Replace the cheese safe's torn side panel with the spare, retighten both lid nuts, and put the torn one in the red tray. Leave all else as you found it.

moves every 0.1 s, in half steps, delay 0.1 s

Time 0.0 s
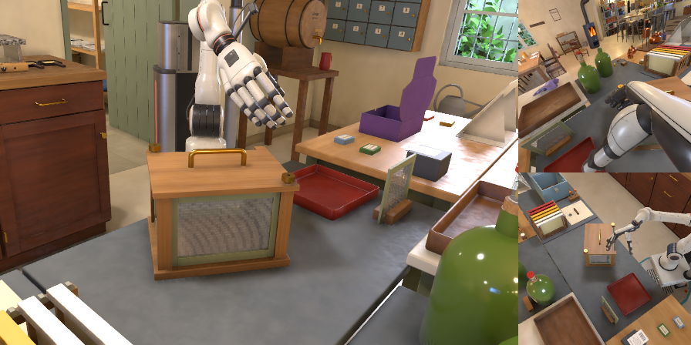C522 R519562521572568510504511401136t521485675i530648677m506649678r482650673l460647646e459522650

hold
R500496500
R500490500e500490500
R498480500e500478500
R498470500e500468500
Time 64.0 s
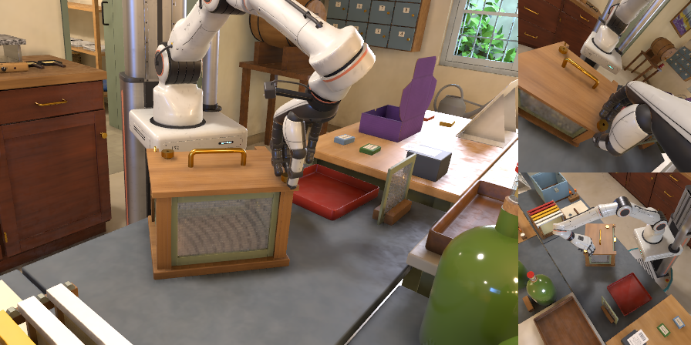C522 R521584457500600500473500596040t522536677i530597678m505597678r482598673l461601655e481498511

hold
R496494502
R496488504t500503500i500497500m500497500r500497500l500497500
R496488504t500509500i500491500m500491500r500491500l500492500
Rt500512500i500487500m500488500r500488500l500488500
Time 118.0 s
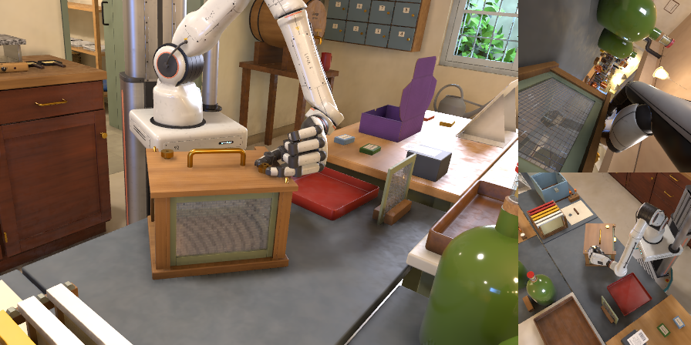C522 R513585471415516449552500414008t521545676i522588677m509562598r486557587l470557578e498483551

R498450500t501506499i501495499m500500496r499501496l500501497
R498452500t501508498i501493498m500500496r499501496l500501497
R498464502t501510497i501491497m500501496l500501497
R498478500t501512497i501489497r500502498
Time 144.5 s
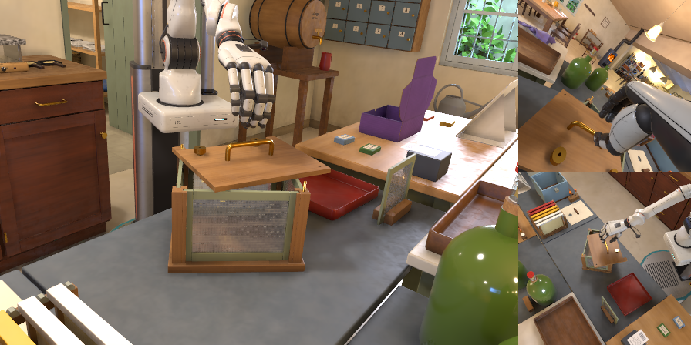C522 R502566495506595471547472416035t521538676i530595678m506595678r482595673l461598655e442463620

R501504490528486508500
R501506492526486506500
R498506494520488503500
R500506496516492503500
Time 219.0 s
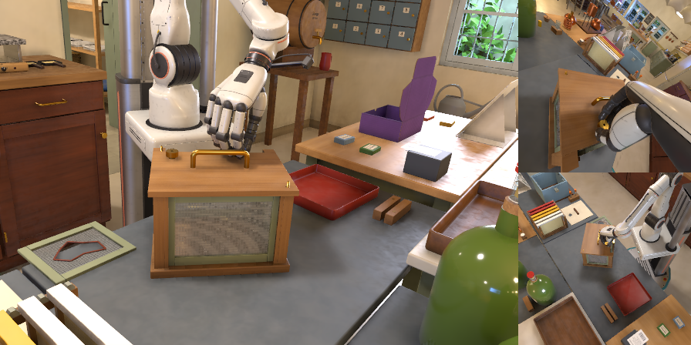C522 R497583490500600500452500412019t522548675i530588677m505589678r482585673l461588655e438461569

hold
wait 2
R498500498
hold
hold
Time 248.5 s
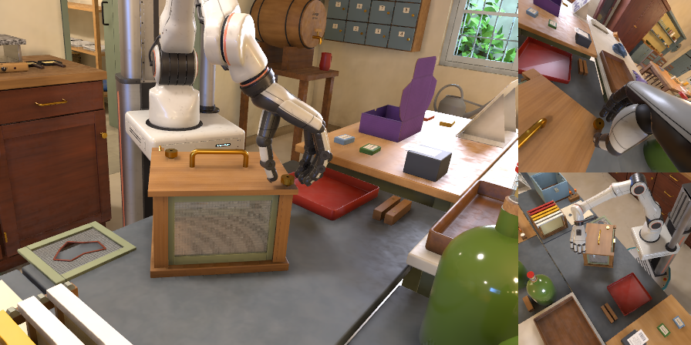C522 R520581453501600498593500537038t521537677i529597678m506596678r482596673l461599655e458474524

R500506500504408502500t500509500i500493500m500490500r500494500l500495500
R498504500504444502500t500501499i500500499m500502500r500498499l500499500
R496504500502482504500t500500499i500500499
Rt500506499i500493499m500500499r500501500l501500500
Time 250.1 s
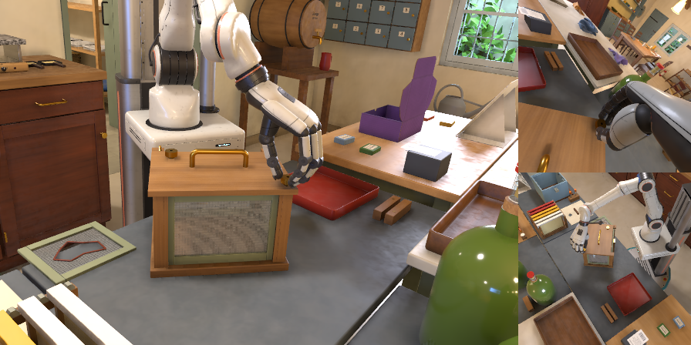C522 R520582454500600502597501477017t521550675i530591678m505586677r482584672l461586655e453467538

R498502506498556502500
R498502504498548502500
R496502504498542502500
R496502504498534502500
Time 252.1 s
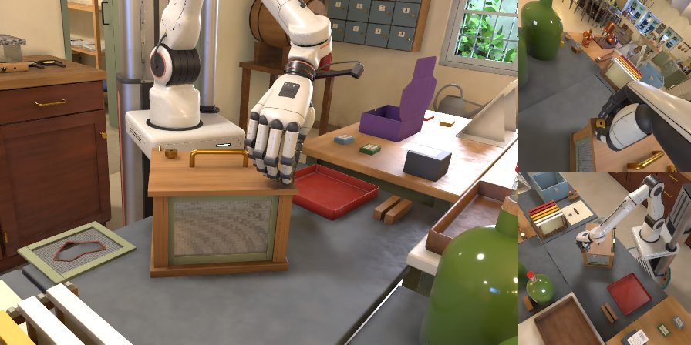C522 R522581455502600500454500411016t522550675i530591678m506584677r482584672l461586655e465466546

R492506500502602504500t501516495i500490497m500499499
R492508502504604504500
R492508502504608504500t502516495i500492498
R490508501504606504500t502511497i499495499m500501501
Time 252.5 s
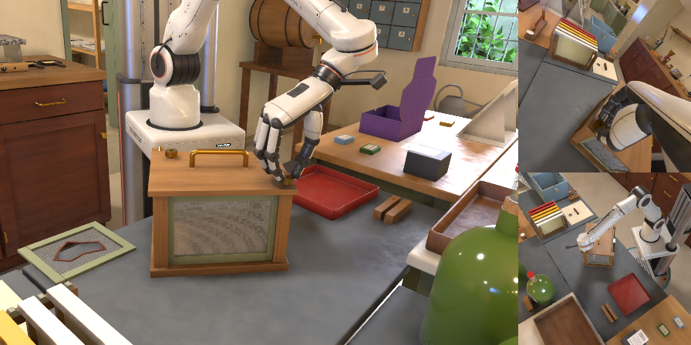C522 R522581454501600499405501470016t520548676i530588677m506583676r482584672l461586655e480477532

R490508501504606502500t502508498i499498500m500502501
R490508501504606502500t502505499m500503501
R490506501504608502500
R490506501502608502500t504508499
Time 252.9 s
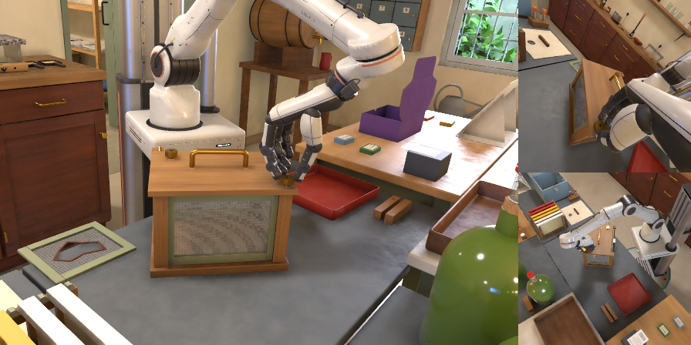C522 R521581454500600499412501548020t519545676i530587677m506585677r482584672l461586655e486490517

R490506501502606500500t503506499i500501500
R488504503504600500500t501502500i500501500m500499500
R488504503504580500500t501500500m500500499r500501500l500501500
R492502506502544498500t501500500i500502500m500501500r500502500l500502500
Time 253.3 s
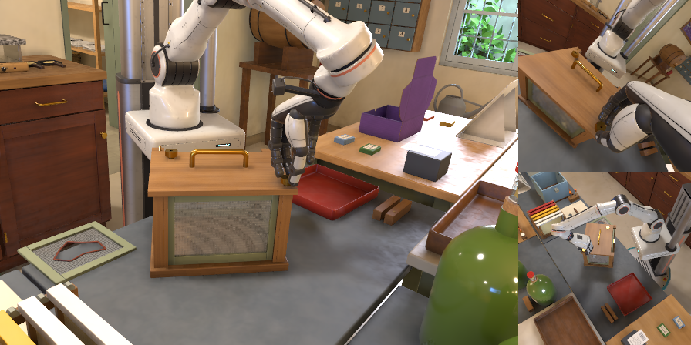C522 R520582454499600499472501596022t517543677i530587677m506586677r482584672l461586655e480495508

R496500504502514498500t502500499m500503500r500503500l500503500
R498498504t501500499i500503500m500503500r500503500l500503500
Rt502496499i500507500m500508500r500509500l500509500
Rt504494500i500508501m500509501r500512500l500513500
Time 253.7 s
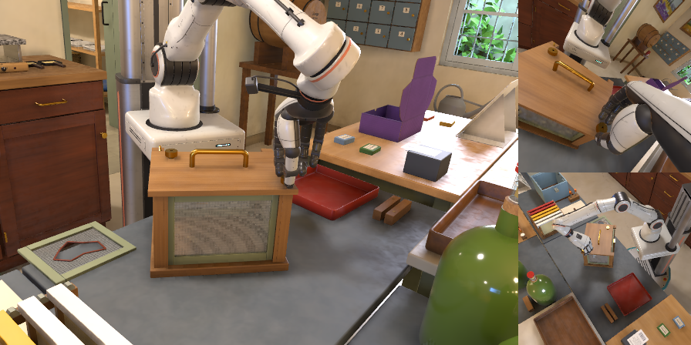C522 R520582455499600500491500600028t517539677i530589677m506588677r482587672l461589655e477494507

Rt505494500m500508501
Rt502498500i500503500m500504501
R498498500498488498500
R500498496498454498500i500501500
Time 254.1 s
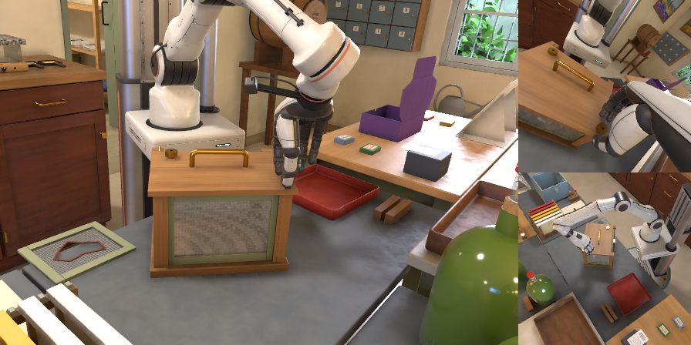C522 R520582455500600500491499600043t522533676i530597678m506597677r482598672l461602655e477494507

R504498492498422500500t500501500
R506500494500406502500
R504500500500400502500
R502498502498398502500
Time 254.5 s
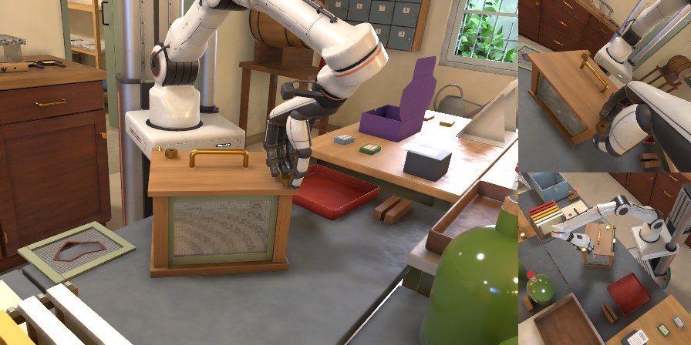C522 R520582453501600500444500583042t522534676i530598678m506598678r482599672l461602655e483496509

R500498504498400502500
R500498504498398502500
R498498502498396500500
R498496502498398500500
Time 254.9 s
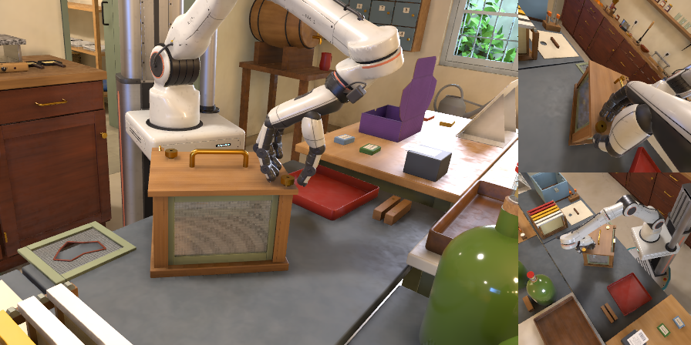C522 R521582453501600501402500519042t522534676i530598678m506598678r482599672l461602655e486487521

R498494502498400500500
R498494502498400500500
R498496502496398498500
R498496502496398498500
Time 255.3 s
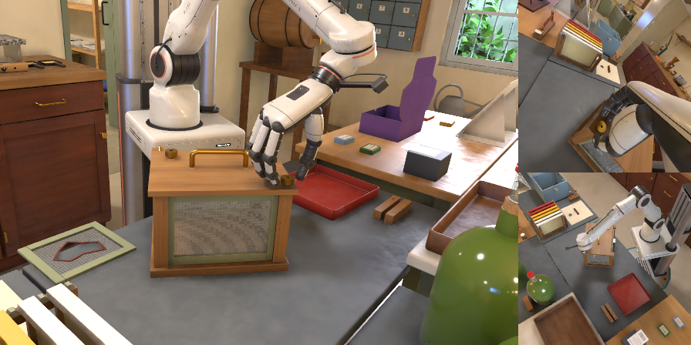C522 R521582453500600501416501446042t522534676i530598678m506598678r482599672l461602655e477474536

R496496502498402498500
R496496502498404498500
R496496504498404496500
R498494504498422496500
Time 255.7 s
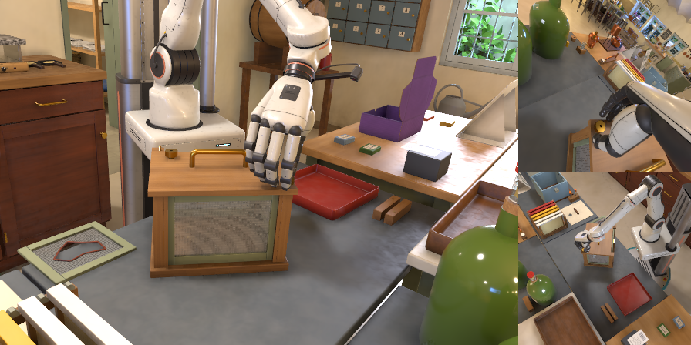C522 R521582453499600501477501403042t522534676i530598678m506598678r482599672l461602655e461465547

R498494502498442496500
R498496500498452496500
R496498500500460496500
R496498500500466496500
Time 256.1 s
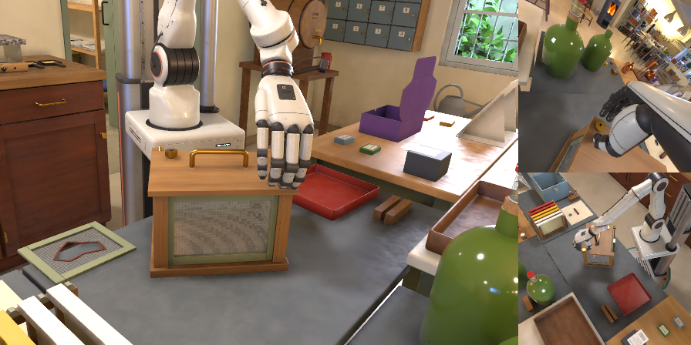C522 R521582454499600500527501404042t522534676i530598678m506598678r482599672l461602655e454463552

R498496500500470496500
R498496500500472498500
R500496500500474498500
R498498500500476498500
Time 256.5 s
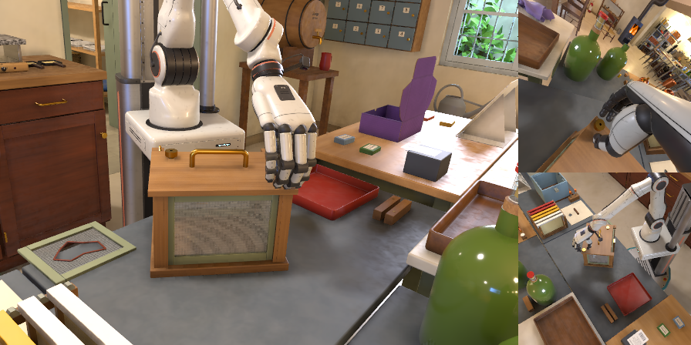C522 R521582454499600500550501413042t522534676i530598678m506598678r482599672l461602655e452463552

R498498500500476498500
R498496500500474496500
R500496500500472496500
R500498500500470498500
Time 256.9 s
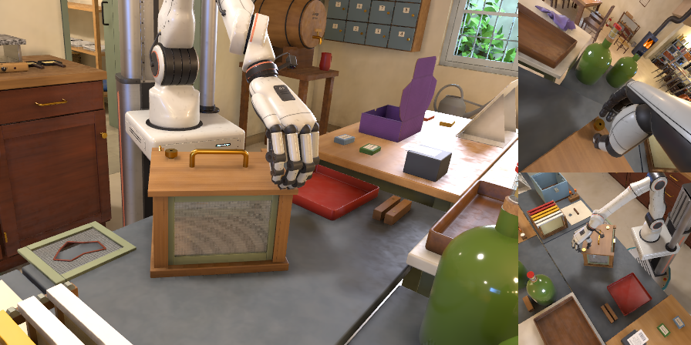C522 R521582454499600500565501424042t522534676i530598678m506598678r482599672l461602655e452463550

R500498500500464498500
R498498500500458498500
R498496498500452496500
R498498500502442498500
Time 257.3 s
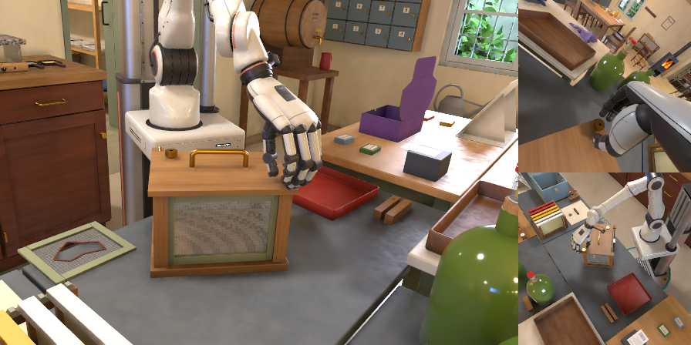C522 R521582454499600499584500445042t522534676i530598678m506598678r482599672l461602655e452464546

R498498498500434498500
R498500498500422498500
R496500498502412498500l500499500
R496500498504404500500r500496500l500496500
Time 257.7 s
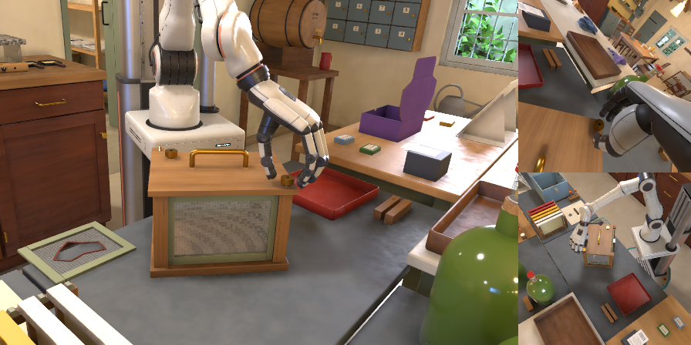C522 R521582453500600498600500493042t522534676i530598678m506598678r482599672l461602655e454468535

R496502500504400500500t500505500i500498500m500499500r500494500l500494500
R498504500504400500500t500502500m500497500r500499500l500498500
R498504500502402502500t500506500i500492500m500492500r500496500l500495500
R498504500502428502500t500510500i500488500m500488500r500496500l500495500
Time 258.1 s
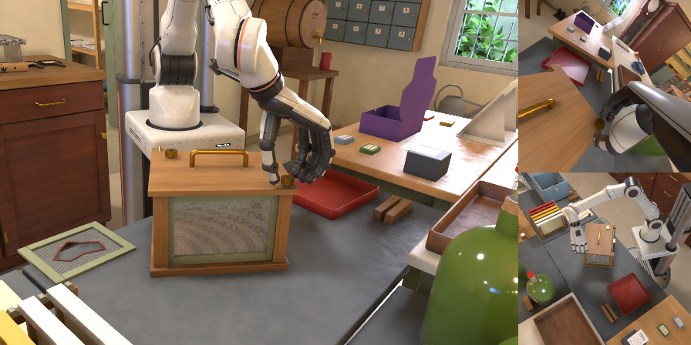C522 R521582453501600498577500563038t522538676i530596678m506597678r482594672l461597655e462479517

R500502500504468504500t500510500i500501500m500494500r500490500
R496502500t500503500i500503499m500495500r500496500l501495500
Rt500502500i500503499r500496500l501495500
Rt500502499i500492499m500499499r500496500l500495500
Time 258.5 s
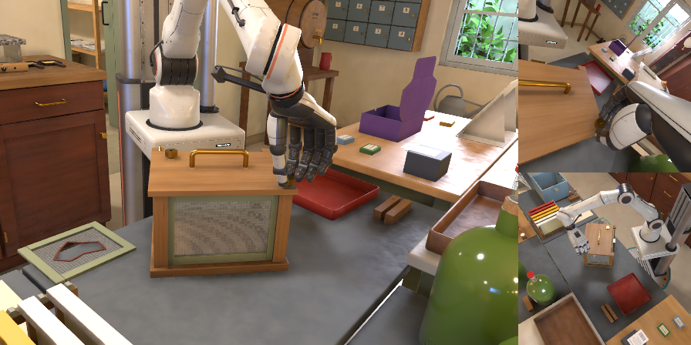C522 R521582453501600500552500585023t522547676i530595678m506587678r482587672l461592655e467486510

Rt501509497i500488498m500497498
Rt501515495i499486497m500495498
R496500502500510500500t501514496
R494498506500548500500i499488497
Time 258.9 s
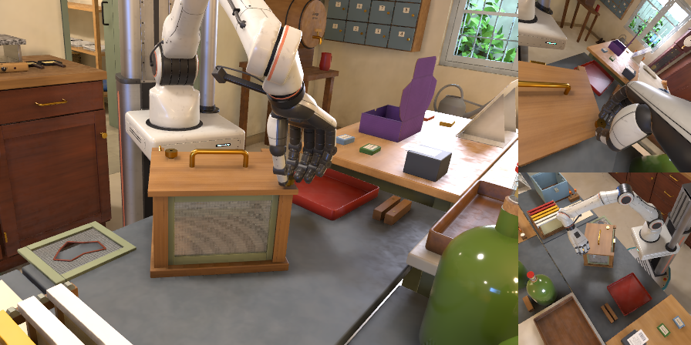C522 R521582453500600500553500585018t522550675i530592678m505586677r482583672l461587655e467486510

R491498509500584502500
R491498509500602500500m501497499
R494498508500602500500
R496498508498600500500
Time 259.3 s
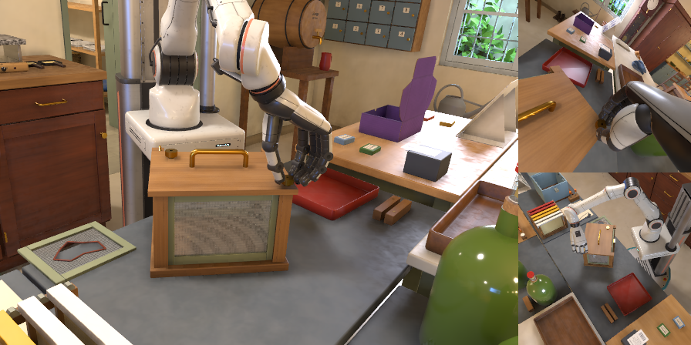C522 R520582454499600501589500546017t520550675i530590678m505586678r482583672l461587655e460476520

R498500508498598500500
R498500508498590500500
R498500506498578500500t505513496m500495498
R498500506496566500500
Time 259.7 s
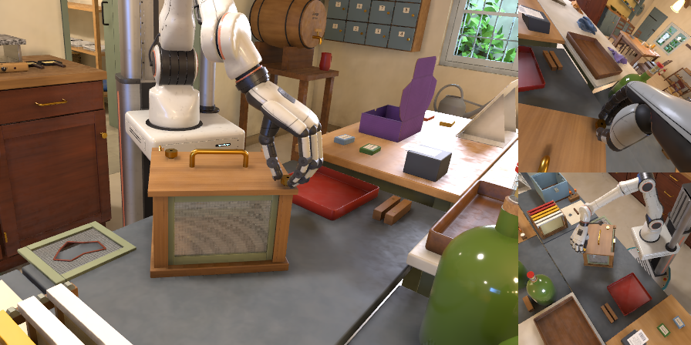C522 R520582454499600502597501476017t520550675i530591678m506586678r482583672l461587655e453466538

R498500506496556502500
R498502506498546502500
R498502506498540502500
R496502504500534502500
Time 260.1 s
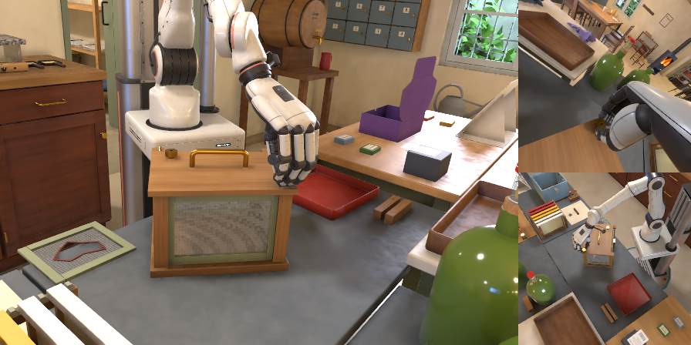C522 R521582455500600501577500437017t522550675i530591678m505585677r482583672l461587655e451463548

R498502504500530502500
R498502504498526502500
R496502504498524502500
R496502504500524502500
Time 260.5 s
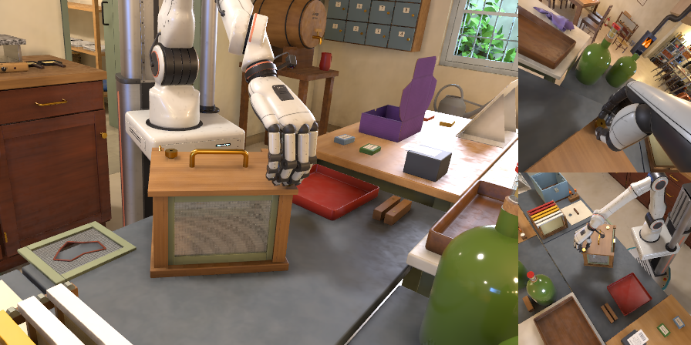C522 R521582455500600500560500420017t523550675i530591678m505585677r482583672l461587655e451463552

R496502504500526502500
R496502504500528502500
R496504502500530502500
R496504502500532502500
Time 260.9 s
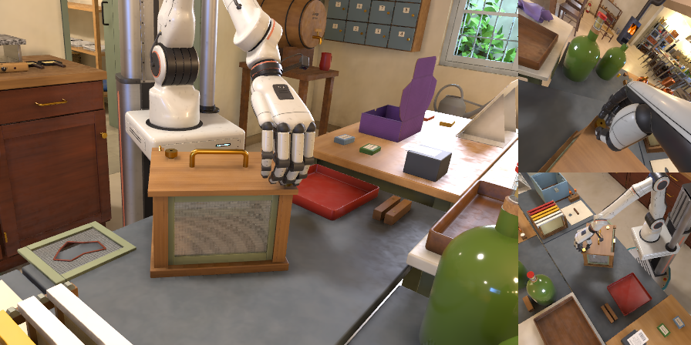C522 R521582455500600500544500410017t523550675i530592678m505585677r482583672l461587655e451463553

R496502502500540502500t500513496m500498499
R496504502500544502500
R496504502500560502500
R496504502500580504500
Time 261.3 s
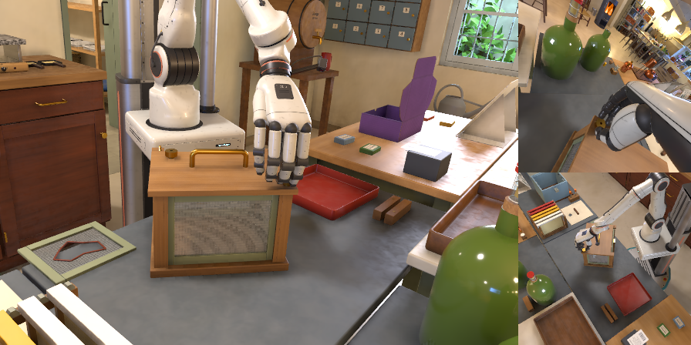C522 R521582455501600500517500401016t523550675i530592678m505584677r482583672l461587655e454463553

R496504500500590504500
R496504500500594504500
R494504500502598504500
R494506502502600504500
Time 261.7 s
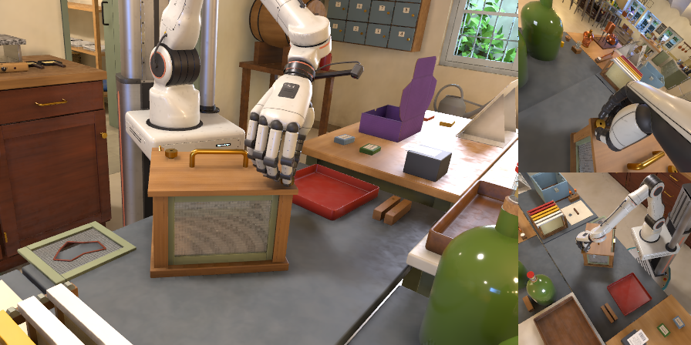C522 R522582455502600499454500411016t523549676i530590678m505583676r482583672l461587655e465466546

R492506502504602504500
R492506502504606504500
R492506502504608504500
R492506502504608502500
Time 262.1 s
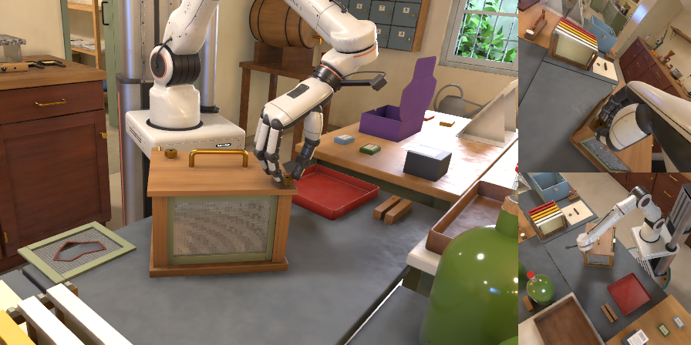C522 R522581454501600499405501469017t522548676i530589678m505583676r482583672l461587655e480477532

R492506504504608502500i499492498
R490506503504606502500
R490506503504608502500i500494498
R490504505504606500500
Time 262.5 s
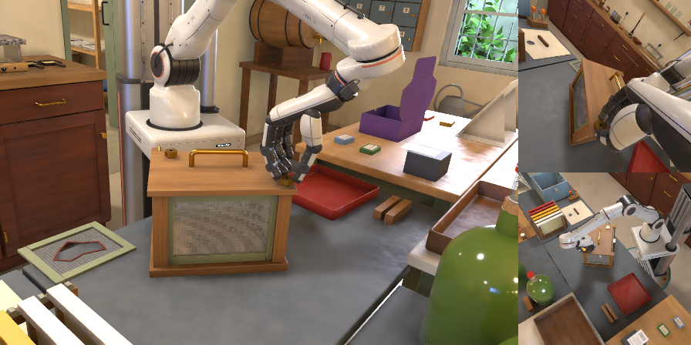C522 R521582454500600499412501548018t521546676i530587677m505582676r482583672l461587655e486491517

R490504505504606500500t503511497i500497499
R492502507504600500500t502503499i499500500
R492502507504582500500t502500500i499502500m500501500r500501500l500501500
R492502506502546498500t503500500i500503500m500502500r500502500l500502500
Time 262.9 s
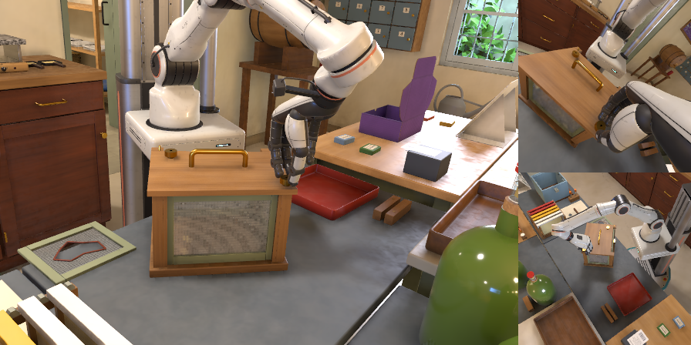C522 R521582454499600499471501596019t518544676i530586677m505582676r482583672l461587655e480495508

Rt503500500i500503501m500503500r500503500l500503500
Rt503500500i500503501m500503500r500503500l500503500
Rt503496500i500507501m500509501r500509500l500509500
Rt503493500i500508500m500511501r500513500l500512500
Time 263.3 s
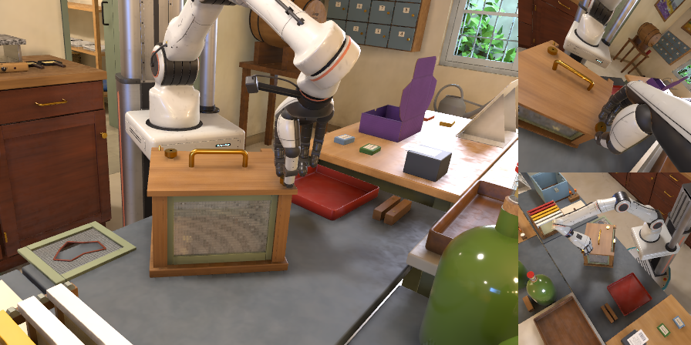C522 R520582455500600499491501600026t519540677i529590678m505585676r482586672l461590655e477493508

Rt503493500m500510502
Rt501497500m500505501
hold
R498498500500486500500t499501500m500501500
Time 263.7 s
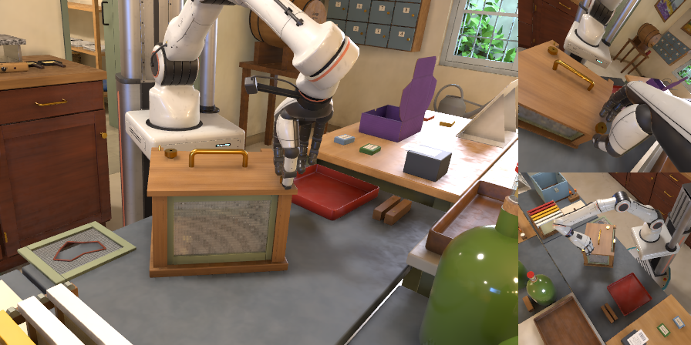C522 R520582455500600500491500600042t522534677i529598678m505597678r482599672l461601655e476493508

R500498496500450500500
R502498494500418500500
R504500496498404500500
R502500500498400500500
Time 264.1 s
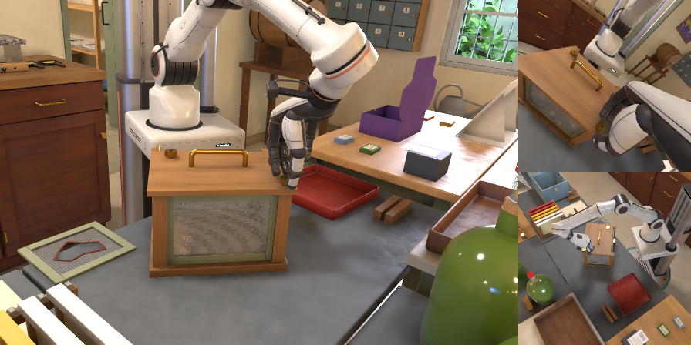C522 R520582454501600500458500591042t521534677i529598678m505598678r482599672l461601655e481496508

R500498502498398502500
R500498502498398502500
R500498502498398502500
R500496502498398502500
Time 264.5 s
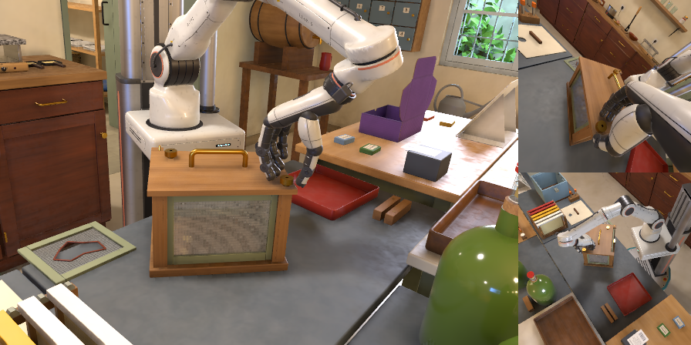C522 R521582453501600500407501536042t521534677i529598678m505598678r482599672l461601655e486489518

R498496502498400502500
R498496502498400500500
R498496502498398498500
R498494504496398498500
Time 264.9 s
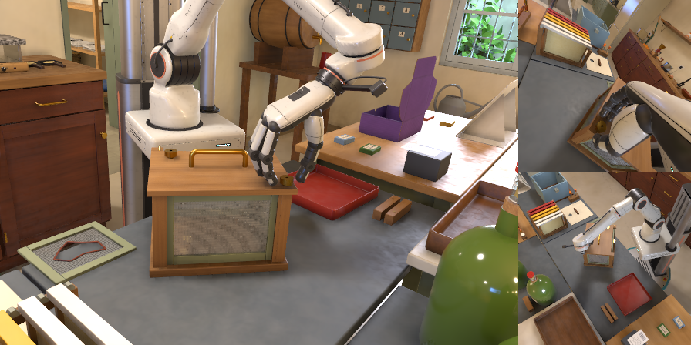C522 R521582453500600501408501461042t521534677i529598678m505598678r482599672l461601655e479477532

R496494504496400498500
R498496502498402498500
R496496502498402498500
R496496502498408496500
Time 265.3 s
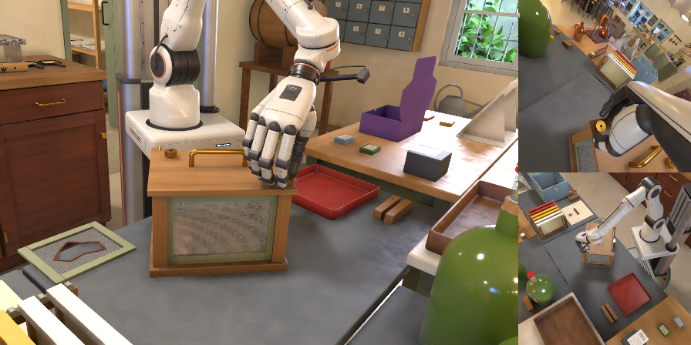C522 R521582453499600501461501408042t521534677i529598678m505598678r482599672l461601655e464467545

R496494504498424496500
R498494502498442496500
R498496502498452496500
R498498500498458496500
